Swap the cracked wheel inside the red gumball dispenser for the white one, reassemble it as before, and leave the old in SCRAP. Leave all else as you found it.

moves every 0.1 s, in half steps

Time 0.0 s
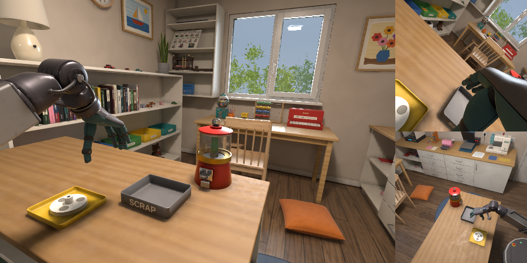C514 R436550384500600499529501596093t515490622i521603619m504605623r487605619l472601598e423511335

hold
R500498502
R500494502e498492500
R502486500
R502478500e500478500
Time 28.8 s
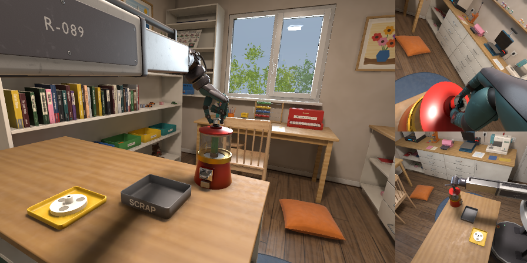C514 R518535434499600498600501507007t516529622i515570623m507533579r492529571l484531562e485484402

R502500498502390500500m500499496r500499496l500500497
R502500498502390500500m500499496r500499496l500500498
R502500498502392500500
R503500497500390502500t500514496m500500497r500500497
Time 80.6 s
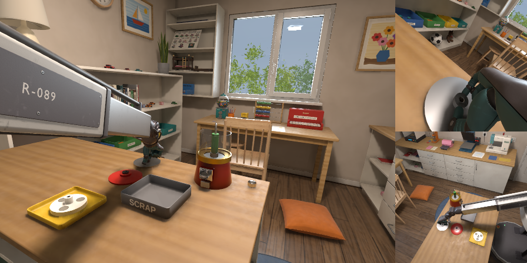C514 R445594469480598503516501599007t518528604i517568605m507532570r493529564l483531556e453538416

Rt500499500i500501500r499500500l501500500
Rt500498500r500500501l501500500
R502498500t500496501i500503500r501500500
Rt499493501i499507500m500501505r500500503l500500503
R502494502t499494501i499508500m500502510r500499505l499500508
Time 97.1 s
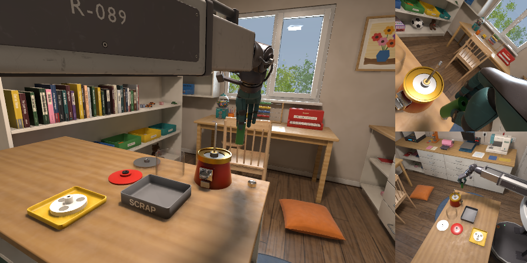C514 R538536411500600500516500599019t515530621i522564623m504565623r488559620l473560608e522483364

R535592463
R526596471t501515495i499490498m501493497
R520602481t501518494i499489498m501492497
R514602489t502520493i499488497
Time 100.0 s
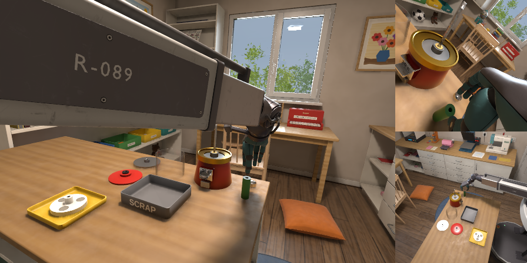C514 R544565405500600500516500599045t515517621i521577623m504578623r488578620l472580607e527511358

R500448500
R500464502
R500482502
hold
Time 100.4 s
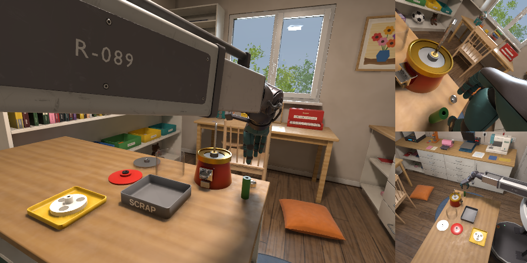C514 R544558405500600500516500599045t515517621i521577623m504578623r488578620l472580607e527504358

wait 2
Rt500499501i500502500
Rt500494502i501508500m500504501r500496499l500499500
Rt500484502i501517498m501513501r500480493l502487500
Rt500478500i502522496m502522500r502462477l505469492
Rt500479499i502518496m502522499r503463468l508458474
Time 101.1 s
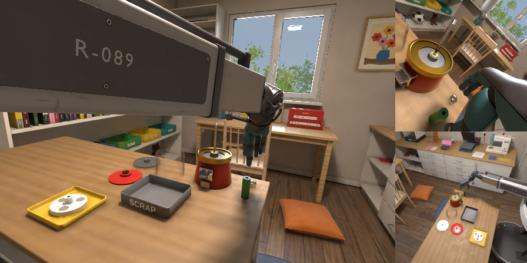C514 R544558405500600500516500599074t515503624i522593622m505590624r488557612l474565606e527504358

Rm501515499r503476472l507469468
Rl505484476
Rr501497494l502496488
Rr500499497l502498496
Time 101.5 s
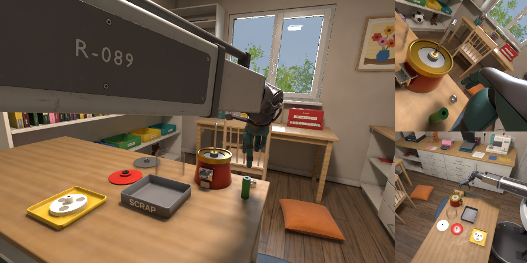C514 R544558405500600500516500599093t514490622i524603619m506605623r491533584l481533575e527504358

R500492500r500498494l501499495
R500474500
R500448502
R498422502500500502500
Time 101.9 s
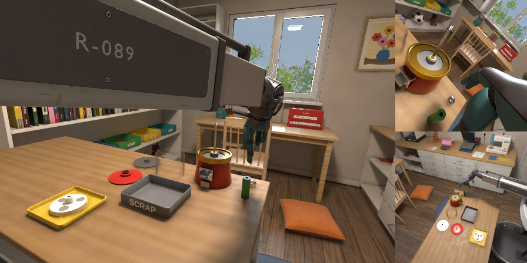C514 R544553405500600500516500599093t514489622i524603619m506605623r491531579l482532571e527500358

R491406512501500506500t501504500i500497501m500497500r500500499
R480404527500500510500t501508500i500494502m500493500
R465416545501500514500t500510500i500491503m500490500
R449438565503500522500t500510499i500492502m500489500
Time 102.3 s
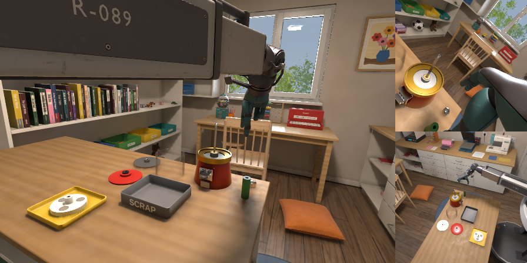C514 R539533410494600500516501599086t515497622i524598621m506599623r491531579l482532570e526484362

R438462578504500526500t500510500i500493502m500489500
R435482583504500528500t500510500i500492501m500489500
R436492580506500527500t500510500i500491501m500489500
R444500570506500525500t500508500i500490501m500489500
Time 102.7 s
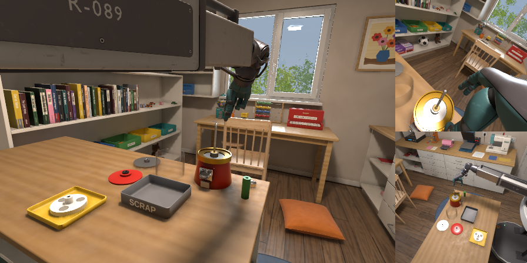C514 R525528427475597503516501599062t515509622i524587623m506585623r491531579l482532570e523480376

R460508550504502518500t500506500i500494500m500495500
R478520530502502510500t500505500i500496500m500495500
R491520512501500506500t500505500
Rt500499500i500496500
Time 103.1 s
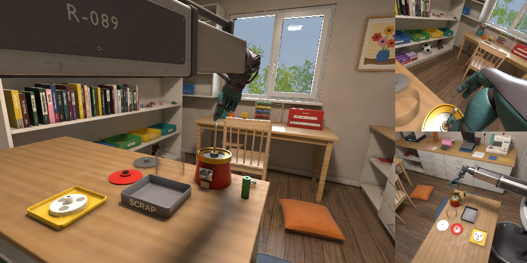C514 R519530434467594505516501599047t515517622i524581623m506577623r491531579l482532570e521484382

Rt499500500
R502502500t500501500i500497500
Rt500504499m500498499r500500498
Rt500500499m501500500r500500499
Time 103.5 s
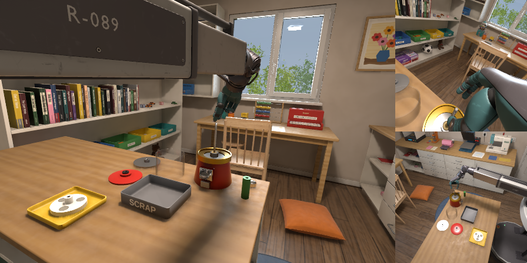C514 R519531434466594505516501599045t515517622i524577623m506576623r491531579l482532570e521485382

R500502500t500501500i500498500m500499500
R500514500i500499500m500501500
R502530502
R502556502i500501500
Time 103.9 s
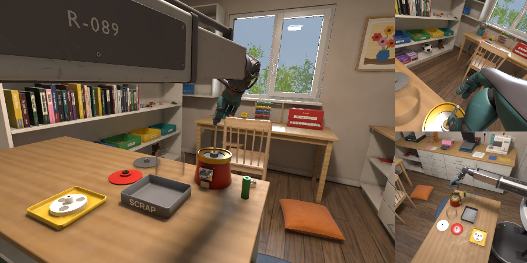C514 R519535434466594505516501599042t515518622i524576623m506576623r491531578l482532570e521487382

R502576502
R500592500502500498500
R502596500
R502592500
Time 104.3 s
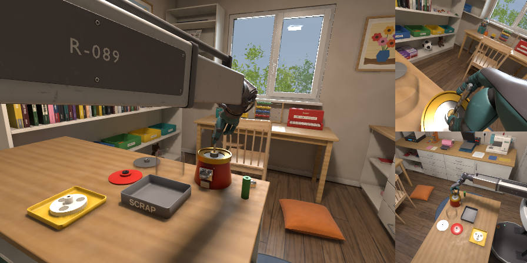C514 R519552434467594505516500599043t515518622i524577623m506576623r491531578l482532570e521503382

R502580502t500502500i500497500m500499500
R500560500t500505500i500494500m500495500
R500538500t500509500i500491500m500492500
R500518500t500510500m500490500
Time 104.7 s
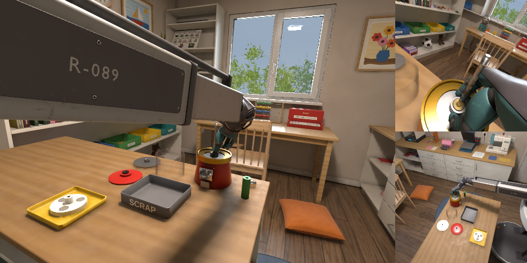C514 R519566434467594506516500599031t515524622i524570623m506571623r491531578l482532570e521514382

Rt500504500i500493500m500496500
Rt500499499m500496500
Rt500505498i500497499m500498499
Rt501513496i499495498m500495498r500499496l501500498
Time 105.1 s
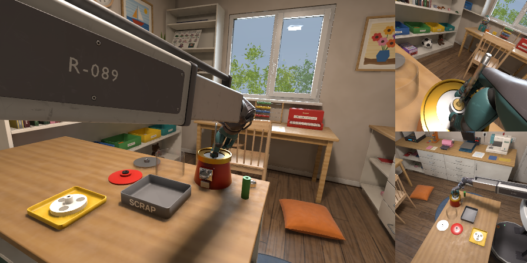C514 R519566434467594506516499599028t515524622i524566623m506568623r491531578l482532570e521515382

Rt501520494i499492498m499493497l502499496
Rt501520494i499491498m499492498r500499496
Rr500499496l502499496
Rm500492498r500499496l501499496
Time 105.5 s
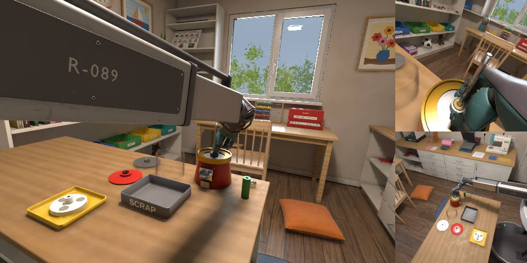C514 R519566434467594506516499599024t515527622i524565623m506567622r491530574l483531565e521515382

Rr500499496l501499496
Rt502518494r500499496l501499496
Rr500499496l501500497
Rr500499496
Rr500499496l500501498
R502498502
